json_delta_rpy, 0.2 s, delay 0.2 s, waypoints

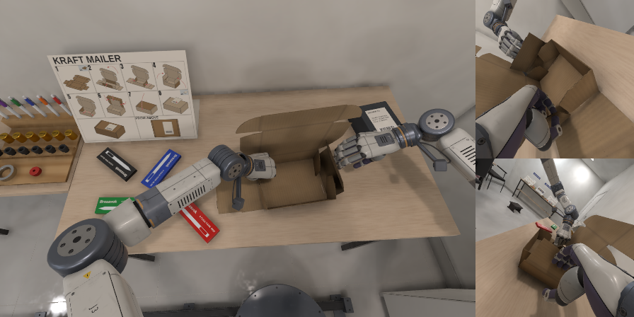R 544 -175 99, -3 37 -93, -9 92 37, 54, tips 15 12 124, 21 81 125, 4 81 125, -12 82 122, -27 84 109. L 549 88 33, 25 1 -97, -7 100 0, 0, tips 18 -36 106, 20 -49 107, 6 -45 63, -10 -43 56, -22 -42 51. Base. Camera 252 166 728, 47 -1 -88, -5 -100 -2

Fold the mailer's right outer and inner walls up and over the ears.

{"right": {"position": {"x": -2.7, "y": 40.7, "z": -14.9}, "rotation": {"roll": -1.6, "pitch": 0.1, "yaw": 0.0}, "thumb": {"thumb_x": 0.1, "thumb_y": -0.2, "thumb_z": -0.5}, "index": {"index_x": 0.0, "index_y": -0.1, "index_z": 0.0}, "middle": {"middle_x": -0.4, "middle_y": -0.3, "middle_z": 0.0}, "ring": {"ring_x": 0.0, "ring_y": 0.1, "ring_z": 0.0}, "little": {"little_x": -0.1, "little_y": 1.0, "little_z": 0.2}}, "left": {"position": {"x": -0.1, "y": 1.5, "z": -6.8}, "rotation": {"roll": 0.5, "pitch": 0.6, "yaw": 0.0}, "thumb": {"thumb_x": 2.3, "thumb_y": -19.9, "thumb_z": -13.9}, "index": {"index_x": 4.1, "index_y": 17.0, "index_z": -11.5}, "middle": {"middle_x": 0.0, "middle_y": 0.7, "middle_z": 0.9}, "ring": {"ring_x": -0.3, "ring_y": 0.6, "ring_z": 0.1}, "little": {"little_x": 0.8, "little_y": 1.0, "little_z": 0.8}}, "base": {"forward": -0.1, "left": 0.7, "turn_left": 0.0}}
